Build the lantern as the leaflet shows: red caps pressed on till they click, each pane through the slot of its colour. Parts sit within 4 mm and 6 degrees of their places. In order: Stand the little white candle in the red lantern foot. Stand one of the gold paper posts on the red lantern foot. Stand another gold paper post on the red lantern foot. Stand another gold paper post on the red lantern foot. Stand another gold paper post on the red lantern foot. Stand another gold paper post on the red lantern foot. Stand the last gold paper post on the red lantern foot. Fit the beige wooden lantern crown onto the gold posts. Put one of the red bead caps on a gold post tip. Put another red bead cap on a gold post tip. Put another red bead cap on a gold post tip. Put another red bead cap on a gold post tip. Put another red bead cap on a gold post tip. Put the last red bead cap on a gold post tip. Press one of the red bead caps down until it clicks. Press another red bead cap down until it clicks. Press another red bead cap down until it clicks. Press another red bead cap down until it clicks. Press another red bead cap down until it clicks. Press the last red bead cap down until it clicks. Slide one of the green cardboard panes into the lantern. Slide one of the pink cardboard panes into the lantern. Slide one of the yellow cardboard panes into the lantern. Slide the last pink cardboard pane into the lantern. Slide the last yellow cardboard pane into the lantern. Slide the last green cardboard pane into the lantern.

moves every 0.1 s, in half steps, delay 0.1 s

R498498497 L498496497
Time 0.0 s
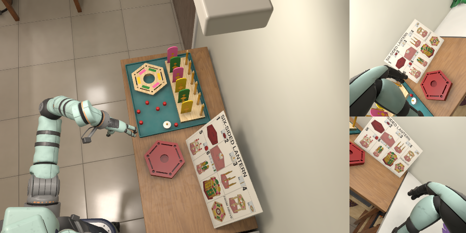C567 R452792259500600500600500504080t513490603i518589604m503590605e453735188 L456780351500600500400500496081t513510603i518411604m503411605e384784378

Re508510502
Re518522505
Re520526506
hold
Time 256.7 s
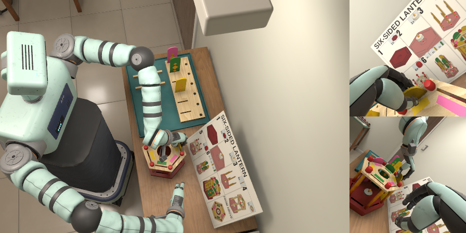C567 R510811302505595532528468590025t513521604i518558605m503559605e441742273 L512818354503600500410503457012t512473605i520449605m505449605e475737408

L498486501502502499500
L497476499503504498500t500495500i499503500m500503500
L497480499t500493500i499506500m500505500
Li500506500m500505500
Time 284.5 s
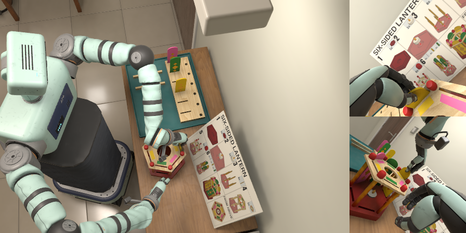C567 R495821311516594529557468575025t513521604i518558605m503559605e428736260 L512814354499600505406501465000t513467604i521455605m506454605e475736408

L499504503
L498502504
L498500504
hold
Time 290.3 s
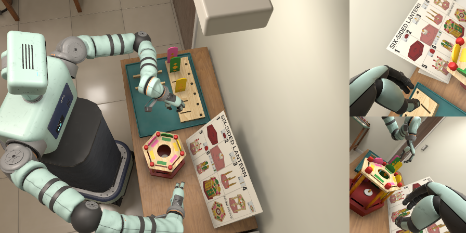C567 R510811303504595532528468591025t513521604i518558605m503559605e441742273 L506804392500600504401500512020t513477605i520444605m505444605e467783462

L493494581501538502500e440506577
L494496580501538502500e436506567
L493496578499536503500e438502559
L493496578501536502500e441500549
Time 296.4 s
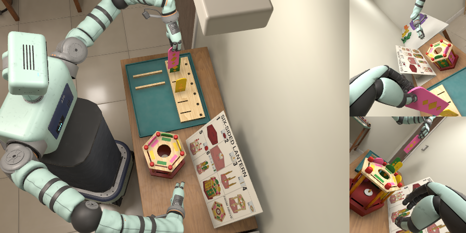C567 R510810303504595532528468591025t513521604i518558605m503559605e441742273 L505755430500600503449497586000t513467605i520454606m506454605e449750490

L501502387496486498500e561514444
L502506389496488498500
L501510387496488498500
L500516388496486498500
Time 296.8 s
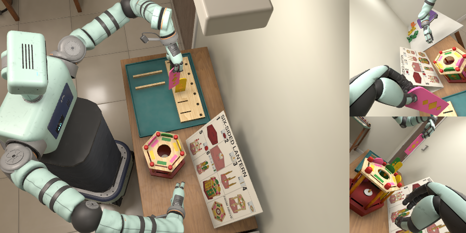C567 R510810303504595532528468591025t513521604i518558605m503559605e441742273 L506756407500600501440499580000t513467605i520454606m506454605e461751478

L501516390495488496500
L501520390498488497500
L501524390498488497500e544514413
L502526392496490498500e539522409
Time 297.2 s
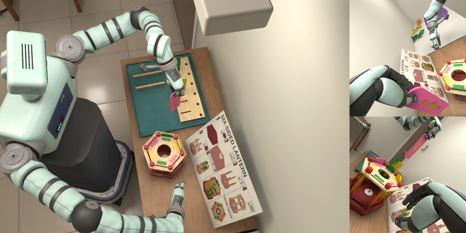C567 R510811303504595532528468591025t513521604i518558605m503559605e441742273 L507760383501600500432501574000t513467605i520454606m506454605e472750463

L501530395496490498500
L501532395498490497500
L501534395498490497500
L499540398498492497500
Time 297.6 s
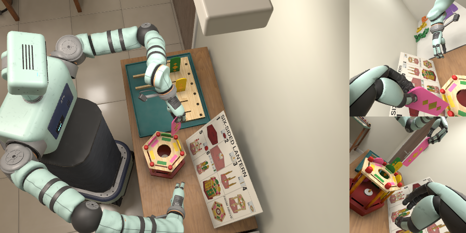C567 R510811303504595532528468591025t513521604i518558605m503559605e441742273 L508766359502600498427503568000t513467605i520454606m506454605e479753443

L499544406498494497500
L499540432498496497500
L499532458
L498518482
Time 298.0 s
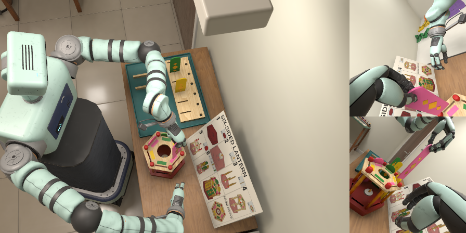C567 R510811302504595532528468590025t513521604i518558605m503559605e441742273 L508775340503600498423504564000t513467605i520454606m506454605e480756426

hold
hold
hold
L498498501500498500500
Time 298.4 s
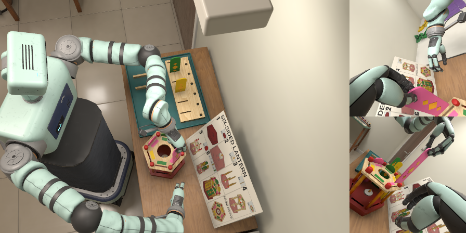C567 R510811303504595532528468590025t513521604i518558605m503559605e441742273 L508778338504600497423505564000t513467605i520454606m506454605e480758424

hold
L498498501
L497502499499502503500
L496510500
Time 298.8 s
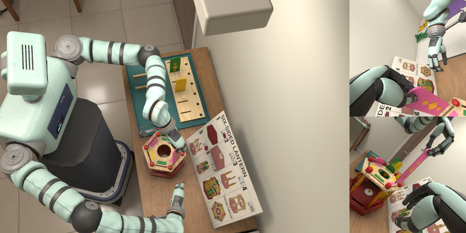C567 R510811302504595532528468590025t513521604i518558605m503559605e441742273 L509778337504600497423505563000t513467605i520454606m506454605e480758424

L497522502
L497524502
L497518502
L498514501
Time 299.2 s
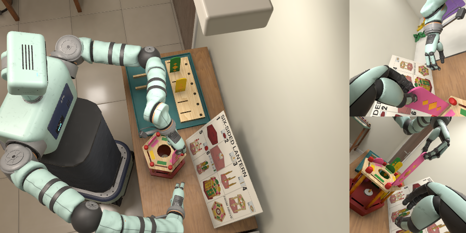C567 R510811302504595532528468590025t513521604i518558605m503559605e441742273 L508782337503600497423504564000t513467605i520454606m506454605e480760424

L498520501
L497518502
Lt502491497i499504498m499504498
hold
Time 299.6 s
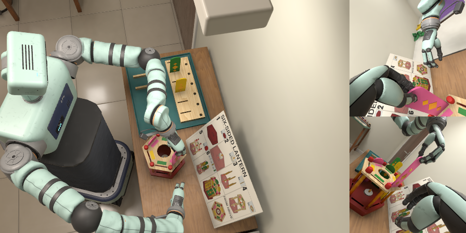C567 R510811302504595532528468590025t513521604i518558605m503559605e441742273 L508787337503600497423504564000t513467605i520454606m506454605e480763425

hold
hold
hold
L499496506
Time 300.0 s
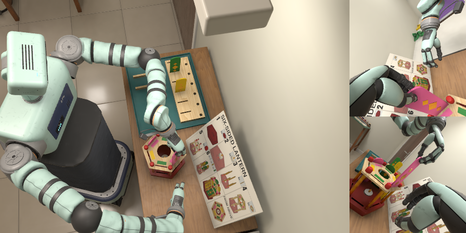C567 R510811302504595532528468590025t513521604i518558605m503559605e441742273 L508787337503600497423504564000t513466605i520454605m505454605e480763425

hold
hold
hold
hold
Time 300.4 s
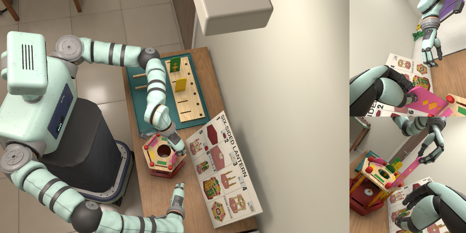C567 R510811303504595532528468590025t513521604i518558605m503559605e441742273 L508787338503600497423504564000t513466605i520454605m505454605e480763425

L498512501501500502500
L498532501
L498558501
L498576501
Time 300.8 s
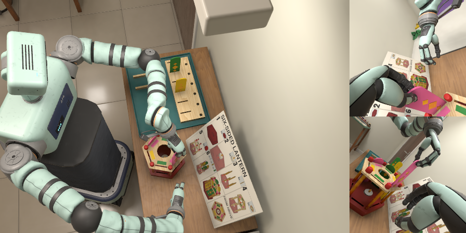C567 R510811302504595532528468590025t513521604i518558605m503559605e441742273 L508792337502600498423503564000t513466605i520454605m505454605e479765425

L497584502
L498582504
L498562504
L497538502
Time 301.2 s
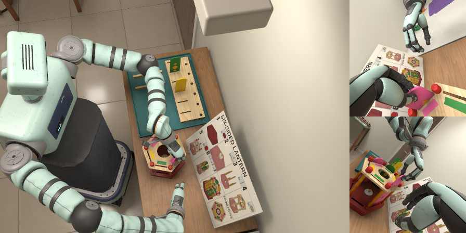C567 R510811302504595532528468590025t513521604i518558605m503559605e441742273 L508811338502600498423503564000t513466605i520454605m505454605e477776426

L498516501
L498502501
hold
hold
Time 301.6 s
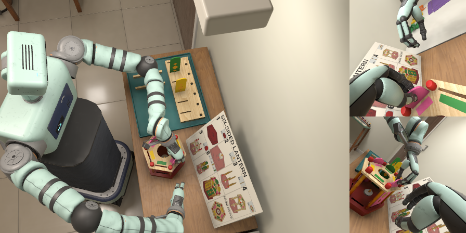C567 R510811302504595532528468590025t513521604i518558605m503559605e441742273 L508814337502600498423503564000t513466605i520454605m505454605e476780426

L498496501502500499500t500491497i500504499
L498498501
L498500501502500499500
L498502501
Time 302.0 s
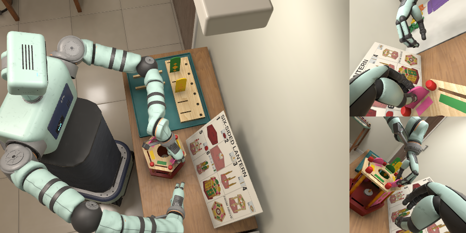C567 R510811302504595532528468590025t513521604i518558605m503559605e441742273 L508815337502600499423502564000t513466605i521454606m505454605e476779426

L497504502
L497504502
hold
L498498501
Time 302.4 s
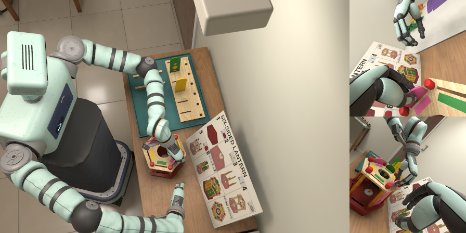C567 R510811302504595532528468590025t513521604i518558605m503559605e441742273 L508816337502600499423502564000t513466605i521454606m505454605e476780426

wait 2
L497502502
L498506504
L499506503
L498504501
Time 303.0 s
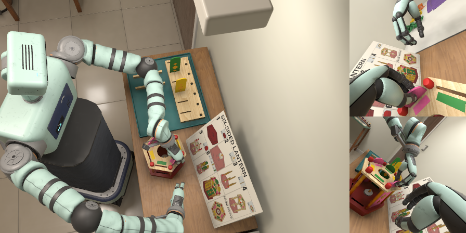C567 R510811302504595532528468590025t513521604i518558605m503559605e441742273 L508817337502600499423502564000t513466605i521454606m505454605e476781426

L497502502
hold
L498500501
hold
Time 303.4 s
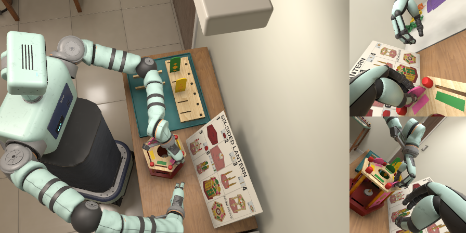C567 R510811303504595532528468590025t513521604i518558605m503559605e441742273 L508818337502600499423503564000t513466605i521454605m505454605e476781426

Lt501493498i499503499m500502499
Lt500498500i500501500m500501500
Lt500501500i500499500m500499500
Lt500501500i500499500m500499500
Lt500502500i500498500m500498500
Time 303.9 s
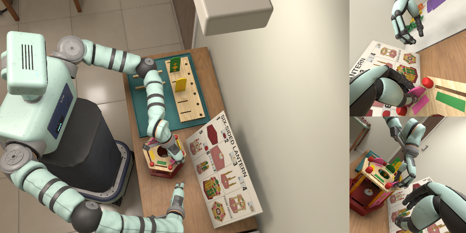C567 R510811303504595532528468590025t513521604i518558605m503559605e441742273 L508818337502600499423503564002t513467605i521454606m506453605e476781426

Lt500502500i500497500m500497500
Lt500506500i500494500m500494500
Li500495500m500496500
hold
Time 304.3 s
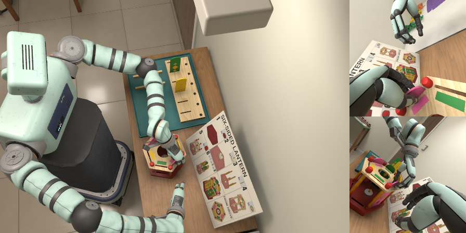C567 R510811302504595532528468590025t513521604i518558605m503559605e441742273 L508818337502600499423502564008t513470605i521450606m506450605e476781426

Li499499500
hold
hold
L498494501t500501500i500499500m500498500
L497482502t500503500i500497500m500497500
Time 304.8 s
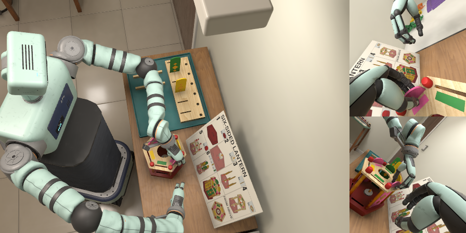C567 R510811302504595532528468590025t513521604i518558605m503559605e441742273 L508818337502600499423502564015t513474605i520447606m506448605e476781426

L499468506
L510456522501504502500
L519450545501508502500
L523454569501512502500
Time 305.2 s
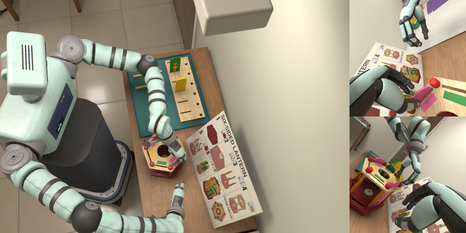C567 R510811302504595532528468590025t513521604i518558605m503559605e441742273 L510811340502600500424502565020t512477605i520444606m506445605e477778428

L523460587501514502500
L519470597501516502500
L515478602501518502500
L511484602501520502500
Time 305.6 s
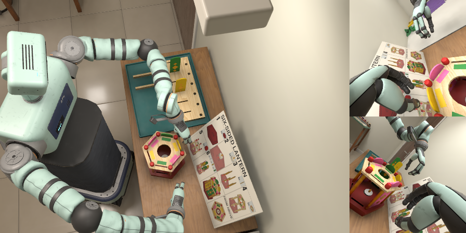C567 R510811303504595532528468590025t513521604i518558605m503559605e441742273 L515804359501600500432501574020t512477605i520444606m506445605e476774444

L507490603504522502500
L505494604504522502500e468502573
L502498603502522503500
L499502603503522501500
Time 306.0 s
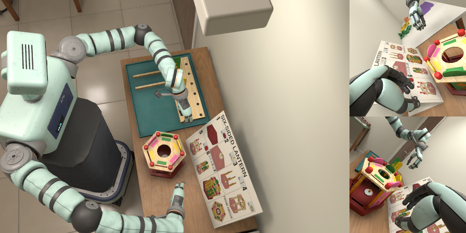C567 R510811303504595532528468590025t513521604i518558605m503559605e441742273 L517802382500600501445499584020t512477605i520444606m506445605e470773462

L498504604503522501500
L495506603504522502500
L494508601504522502500
L494512601504520502500
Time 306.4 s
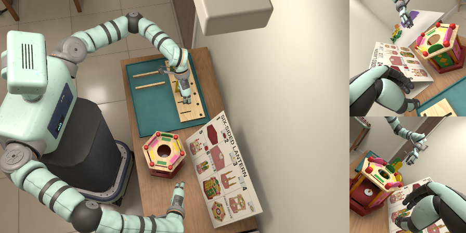C567 R510811303504595532528468591025t513521604i518558605m503559605e441742273 L516804405500600503460497592020t512477605i520444606m506445605e461772477

L491516601503518501500
L489520597503514501500
L489522590503512501500
L490520566501510502500
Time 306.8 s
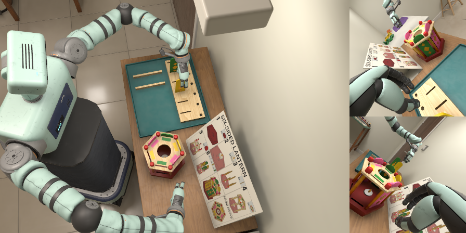C567 R510810303504595532528468591025t513521604i518558605m503559605e441742273 L515808427500600504472496596020t512477605i520444606m506445605e451770487

L493516538501506502500
L496508517
hold
hold
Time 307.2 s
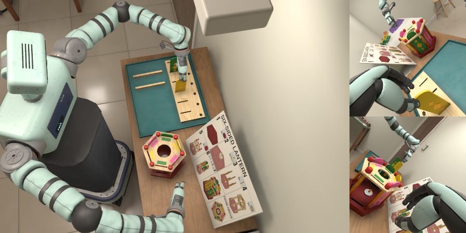C567 R510811303504595532528468591025t513521604i518558605m503559605e441742273 L514811435500600504476496597020t512477605i520444606m506445605e447770490

hold
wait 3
L498498497
hold
hold
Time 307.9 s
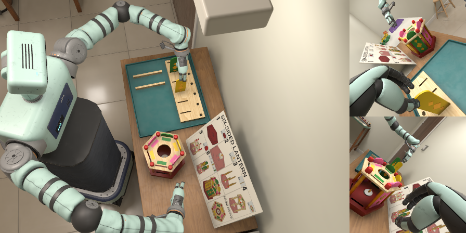C567 R510810303504595532528468591025t513521604i518558605m503559605e441742273 L514812434500600505476495597020t512477605i520444606m506445605e447770490

hold
L498510497503502501500
L498526494t500494500i500504500m500503500
L500530496t500492500i500506500m500505500
